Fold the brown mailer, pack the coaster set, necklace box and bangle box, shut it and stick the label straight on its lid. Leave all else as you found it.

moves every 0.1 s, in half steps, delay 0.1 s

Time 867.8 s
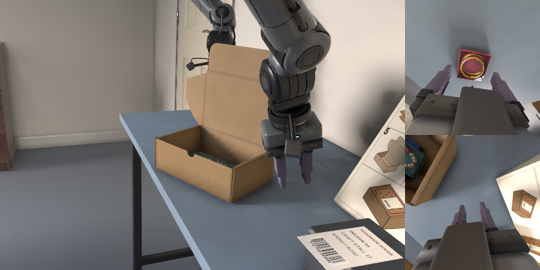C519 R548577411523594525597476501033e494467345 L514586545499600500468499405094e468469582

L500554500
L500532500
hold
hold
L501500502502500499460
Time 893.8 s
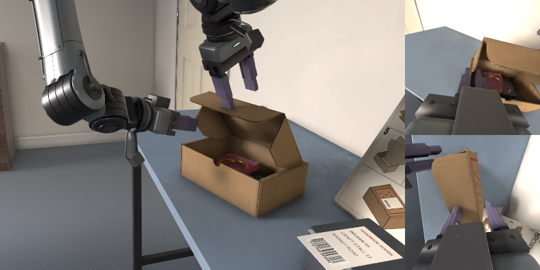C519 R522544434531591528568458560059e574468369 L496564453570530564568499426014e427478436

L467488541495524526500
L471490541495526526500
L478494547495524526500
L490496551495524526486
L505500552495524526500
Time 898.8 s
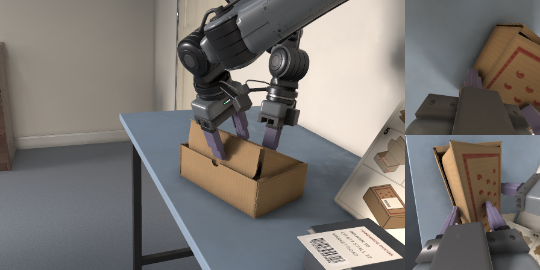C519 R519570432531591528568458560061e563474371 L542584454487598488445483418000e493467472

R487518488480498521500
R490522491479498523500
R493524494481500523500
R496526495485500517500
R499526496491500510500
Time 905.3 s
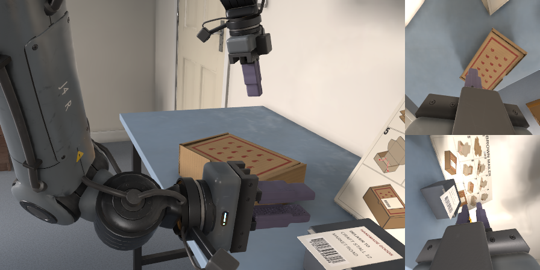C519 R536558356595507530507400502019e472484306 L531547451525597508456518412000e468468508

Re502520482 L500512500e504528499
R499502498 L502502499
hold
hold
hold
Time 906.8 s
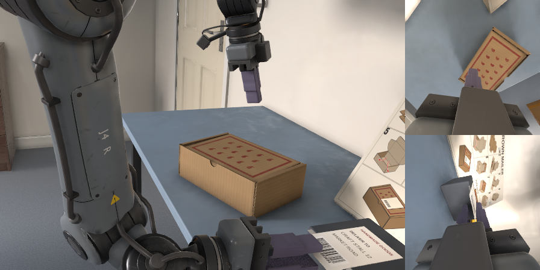C519 R542577357595507530506400503019e475494327 L531550451525597508456518412000e468473508

R511500506
hold
hold
R500500500500500500480
hold
hold
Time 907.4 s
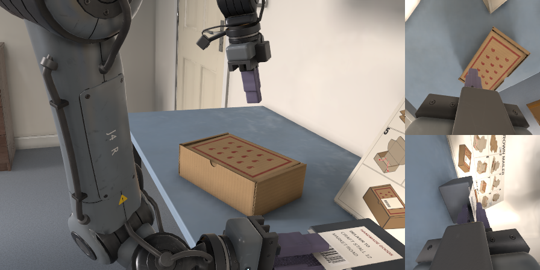C519 R544577358595507530506400502019e476495326 L531550451525597508456518412000e468473508

hold
hold
hold
hold
hold
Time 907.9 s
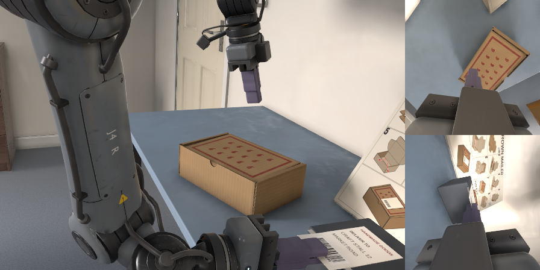C519 R544576358595506530505400502000e476495327 L531550451525597508456518412000e468473508

R495504498
R490502495
R485500495
R482496492
R487480494
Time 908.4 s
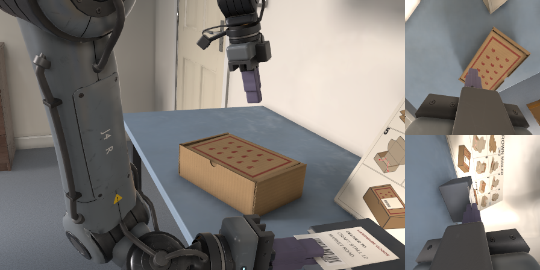C519 R542576357595507530506400502000e475494326 L531550451525597508456518412000e468473508

R488464496
R487456494
R492454497
R498452501
R500456500
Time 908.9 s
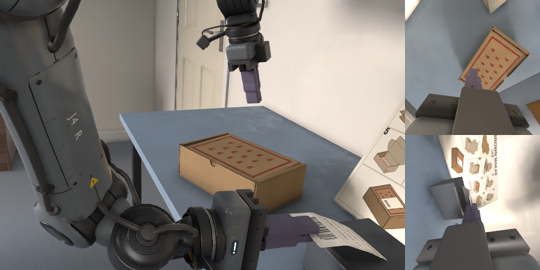C519 R540565356595507530507400503000e470490310 L531550451525597508456518412000e468473508

R498474501
R498492501
R501498502
hold
B500500501
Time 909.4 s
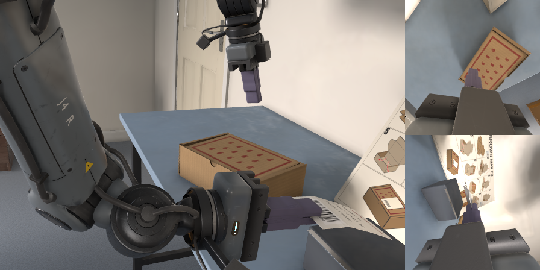C519 R540560356595507530507400502000e470488303 L531550451525597508456518412000e468473508

B499503509
B497508523
B494513538
B492517551
B490521561
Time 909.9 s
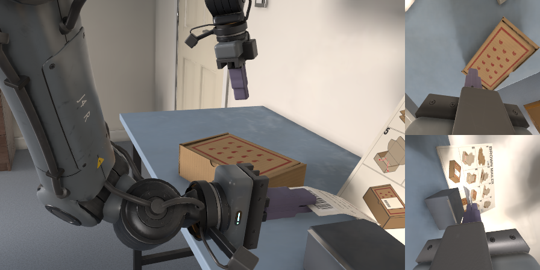C519 R539560366592507539506400503000e473488306 L523550459524597510464518409000e458474510

B489522566
B489522568
B490521564
B491519557
B493515546
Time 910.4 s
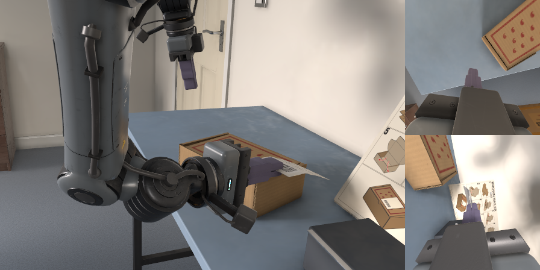C519 R533560393580507560505400504000e484488318 L493550479521597515487518402000e419473513

R501500497 B495511532
B497505516
hold
hold
hold
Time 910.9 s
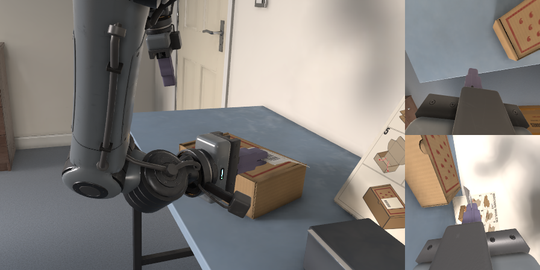C519 R529560400574507566505400505000e487488324 L483550483520597517495518402000e402473511

hold
hold
hold
R494500522 L535504473497500503500
R486502546 L568508448494500507500
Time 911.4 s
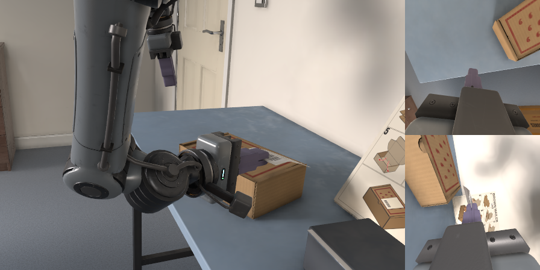C519 R529561401574507566505400505000e487488323 L484550483519597517495518402000e402473510

R489500554500502500500 L584510435493502509500e623550452
R486502553 L578510437493502509500e634518473
R483502554 L577510440493500509500e636494490
R483502554500502500500 L577510440493500509500e634480490
R484502553 L579508439493502509500e628470486
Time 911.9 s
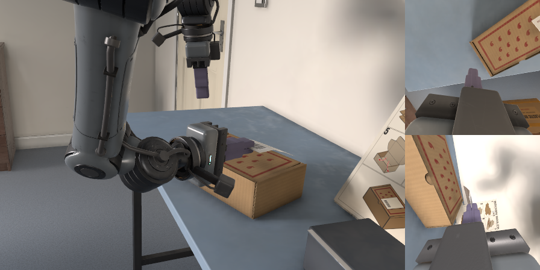C519 R525561416575507566505400505000e484491333 L506553466512599510494511401000e434482501

R484502553 L577508438491502510500e620462478
R486500553 L577508438491500510500e615456470
R485502549 L577508438492500507500e609454459
R490502530501502502500 L572508444492500507500e589466448
L564506449494502507500e566478440
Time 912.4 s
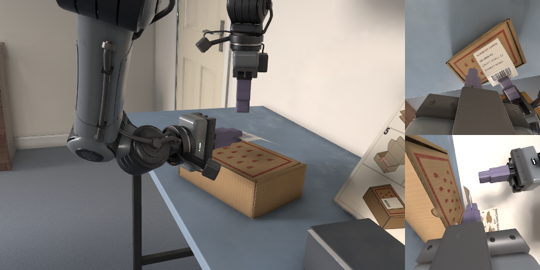C519 R521561430576507565505400504000e480493344 L527556449503600503492503400000e467471494

R499500498 L542504464495502504500
L521502483
L506502498
L502500499
hold
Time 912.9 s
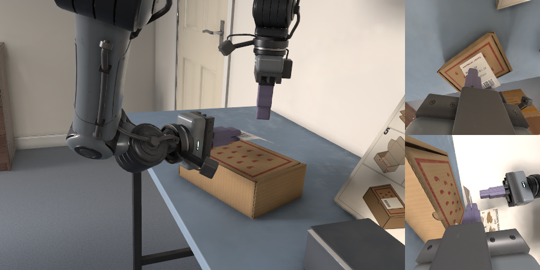C519 R520561430576507564506400504000e480493346 L535556442500600500491500400000e478468484

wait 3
R502500499
hold
R502500499
hold
hold
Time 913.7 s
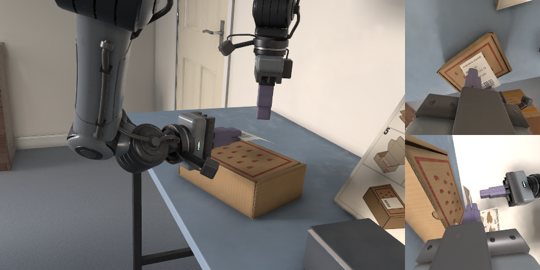C519 R521561430576507564506400504000e480493346 L535556442500600500491500400000e477468484

R499518498500498500500 L500512500
R501536497 L500524500
R500536500500498500500 L497528499500498500500
R500526500 L497528499
R499520496493500505500 L499528498
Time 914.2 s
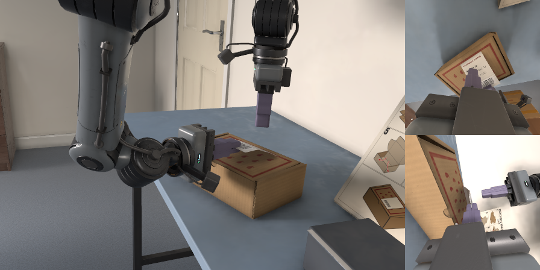C519 R521568430575507566505400504000e479494352 L535561442500600500492500400000e477469482

R497516497489500511500 L499528498
R496516495488500513500 L499528498
R494514496488500513500 L499528498
R495508498493500509500 L498536501
L500542500
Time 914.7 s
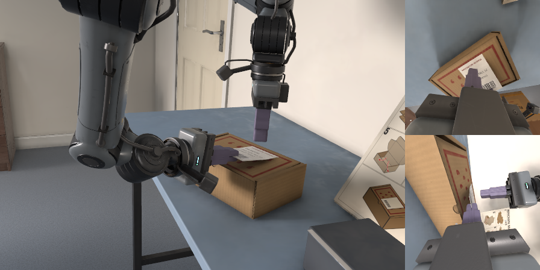C519 R520572429574520564515402513000e480494347 L535570442500600500492500400000e477471479

L500532500
L500518500
L502510499500498500500
L500508500
R500498500 L500508500
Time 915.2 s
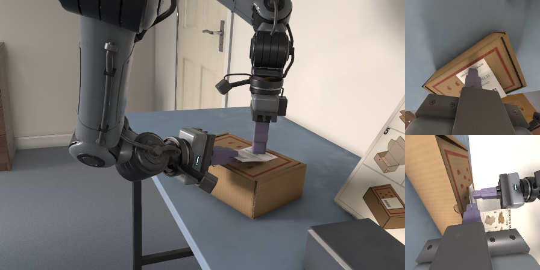C519 R520572429574521564516402514000e481494346 L535576442500600500493500400000e477472475

R500496500500500500510
R499496498500500500509 L500508500
hold
hold
R497500497
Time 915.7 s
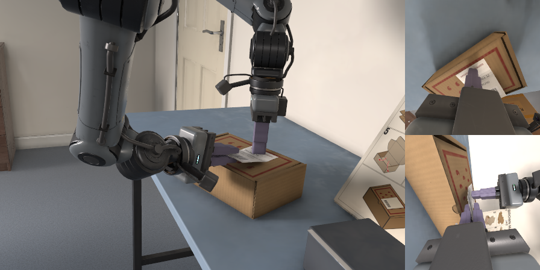C519 R520572429574521564516402513008e481494346 L535576442500600500493500400000e477472475

R490500491
R483498483
R478498476
R479500478
R487500488
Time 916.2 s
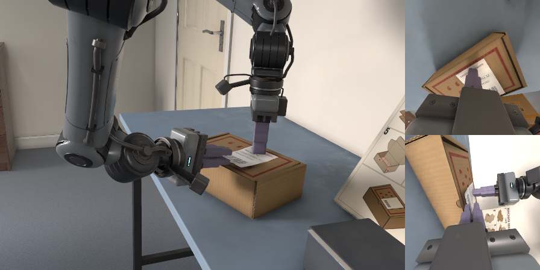C519 R516571425574521564516402514008e479493344 L535576442500600500493500400000e477472475

hold
hold
hold
R480492476 L496494495
R461482451500500500540 L487484490
R473476436500500500540 L467486472
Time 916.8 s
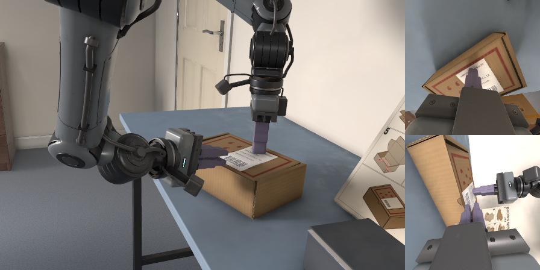C519 R513571423574521564516402513008e477492342 L535575442500600500493500400000e476473476

R500472434500500500540 L455496462
R519470433500500500540 L472506472
R525474437500500500532e532480438 L492512490
R518484463e523490465 L501514502
L501512502
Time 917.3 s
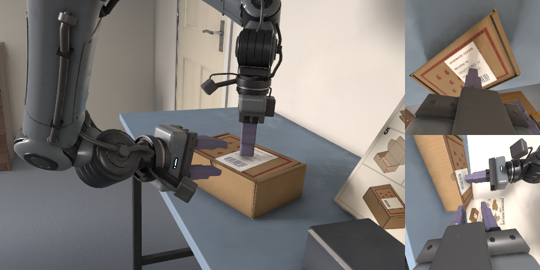C519 R512563404574522564516402514046e480486324 L527575435500600500493500400000e472476477

L493496498e502496506
L488482492
L473484476
L460496464
L470506473
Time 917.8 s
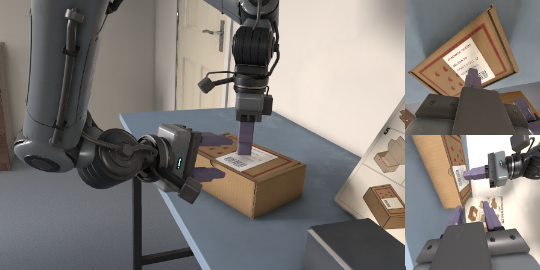C519 R513563403574521564516402514050e481486322 L523573432500600500493500400000e470477478

L491512493
L501514502
L500514500
L499510498
hold
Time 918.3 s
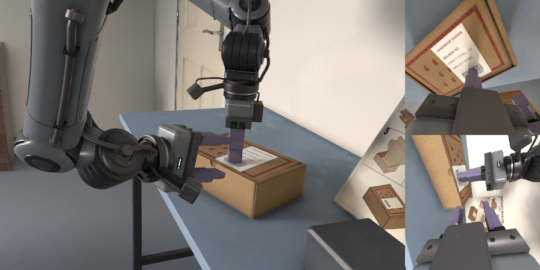C519 R513563403574521564516402514050e481486322 L521576430500600500493500400000e469478477

hold
R508494486 L496466506
R514488475 L491432514500500500540
R517486472 L480432536500500500540e483490554
R515486473 L464448555500500500540e472486567
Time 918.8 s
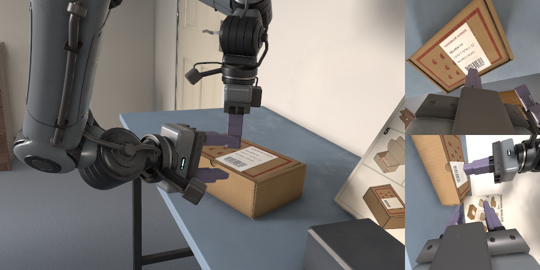C519 R515561399574521564516402514050e483484320 L519567432501600500493500400000e468478481

R513488473 L455458567500500500540e475472579
R514488471 L454462568501500502540e485454588
R517486472 L452464568501500502533e491440587
R517486472 L452464568e491430585
R515486473 L452466568e486428579
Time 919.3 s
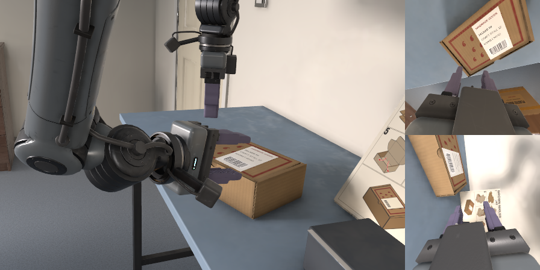C519 R519557392574521564516402514050e487481312 L507556450501600500493501400051e463468503

R516488474e506484476 L456468562e472444567
R509492484 L472480539e476472537
L490494513
hold
hold
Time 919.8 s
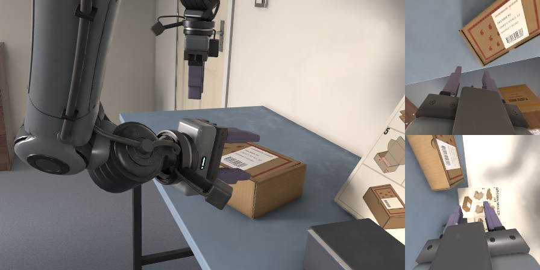C519 R522555387574521564516402514050e489477307 L499550461500600500493500400050e458456516

hold
hold
hold
hold
hold
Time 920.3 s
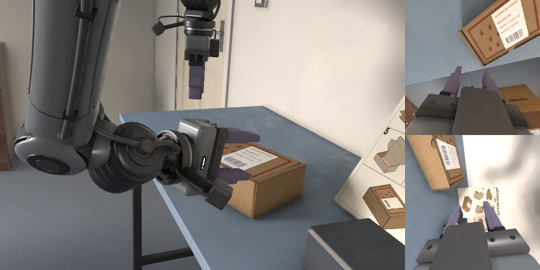C519 R522555387574521564516402514050e489477307 L499550461500600500493500400050e458456516

hold
hold
hold
hold
hold
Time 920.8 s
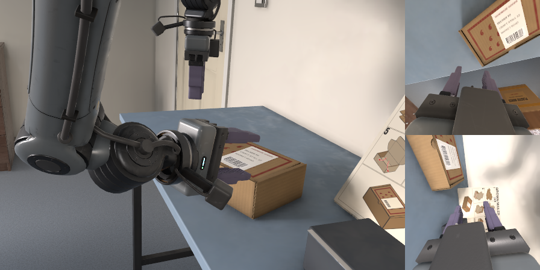C519 R522555387574521564516402514050e489477307 L499550461500600500493500400050e458456516

done
